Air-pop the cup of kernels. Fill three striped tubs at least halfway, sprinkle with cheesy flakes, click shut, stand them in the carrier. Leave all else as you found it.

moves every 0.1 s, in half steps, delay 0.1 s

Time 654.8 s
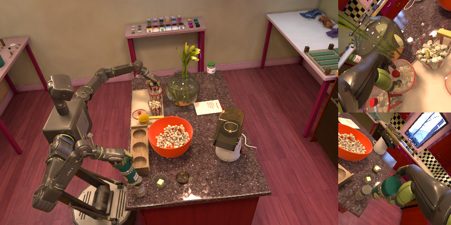C542 R429754448521598500594480526057t515510624i524582626m506582626r490543556l478541551e348757405 L455803660500600501402500517022t515479624i516427625m506456571r490459562l479461556e358772670

Lm500500502r500500502
Rt502533493m500483496 Lr500500502
Lr500500502l501500501
Rt502534493i499483498 Lr500500502
L498492499
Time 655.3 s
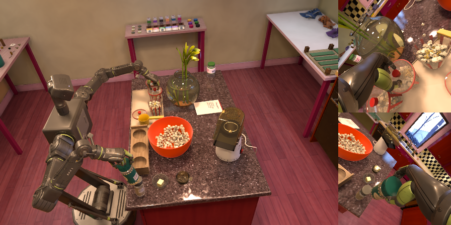C542 R429754448521598500594480526057t516510624i523582625m506582626r490543556l478541551e348757405 L455802660500600501402500517022t515479624i515427625m506457574r490459565l479461559e358772670

L498478499r500501501
Rt501533493 L491466491500502500500
L475460478500508500500
L457464459500512500500
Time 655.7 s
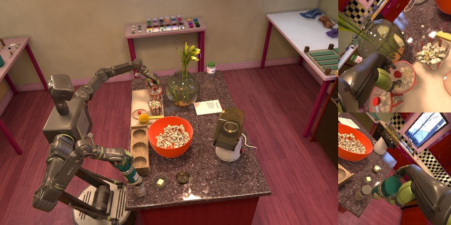C542 R430754448521598500594480526057t516510624i524582626m506582626r490543556l478541551e348757405 L454798658500600501402500519022t515479624i515427625m506457574r490460566l479461559e359771670

L439480441500518500500
L427496429500522500500
L422502425500524500500
L421504422497524501500
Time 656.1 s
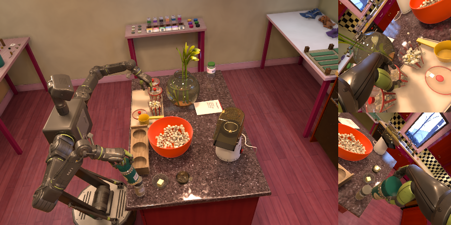C542 R429754448521598500594480526057t515510624i524582626m506582626r490543556l478541551e348757405 L440795646500600501405500532022t515479624i515427625m506457574r490460566l479461559e349766672

L423504423497524501500
L432514432499520502500
L448534445500516500500
L468556464498512499500
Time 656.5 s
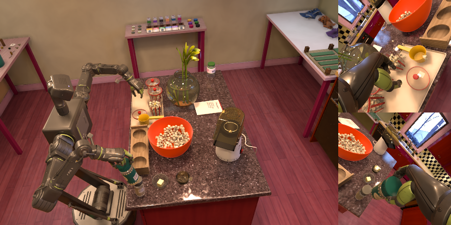C542 R429754448521598500594480526057t515510624i524582626m506582626r490543556l478541551e348757405 L425797630500600501412500547022t515479624i515427625m506457574r490460566l479461559e337759672

Rt502532494i498484498 L490576484
L502578496499502502500
L504560500
L504536502
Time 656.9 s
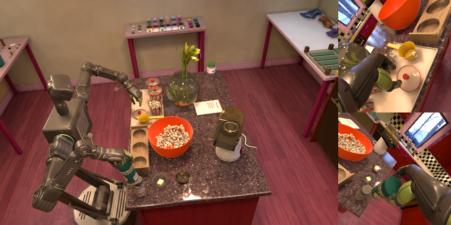C542 R429754448521598500594480526057t515510624i524582626m506582626r490543556l478541551e348757405 L423813627500600500414499550022t515479624i515427625m506457574r490460566l479461559e335757672

L500514500
Rt502533493
hold
hold
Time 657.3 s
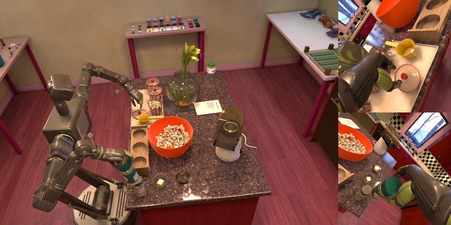C542 R429754448521598500594480526057t515510624i524582626m506582626r490543556l478541551e348757405 L423816627500600500414500550022t515479624i515427625m506457574r490460566l479461559e336758672

Rt502534493i498483498
L499504502
L500516500
L499528497
L499538497
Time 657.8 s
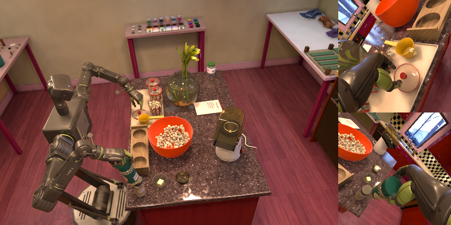C542 R429754448521598500594480526057t515510624i523582626m506582626r490543556l478541551e348757405 L423819627500600500414500550022t515479624i515427625m506457574r490460566l479461559e336758672

L499542497
L498538499
L497532501
L497524501
